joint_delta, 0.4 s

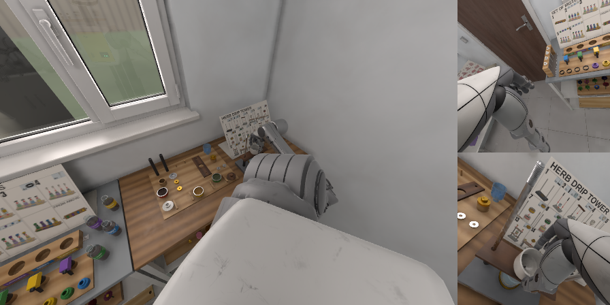R joints -27 34 49 102 49 -69 -5, 217 -775 142, 1 2 -100, 84 -54 0, 34, tips 13 15 134, 17 82 136, 7 48 68, -11 47 60. L joints -3 56 28 134 61 -96 22, 451 510 372, 0 0 -100, -100 0 0, 104, tips 9 10 133, 25 -112 135, 6 -113 135, -11 -113 131. Torso joints 811. Base. Head -66 44. Camera 85 -76 774, 29 -66 -70, -91 -40 0

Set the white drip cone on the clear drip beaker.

R500500500500500500500508t499493500i500506500m500500500r500499500 B500500500
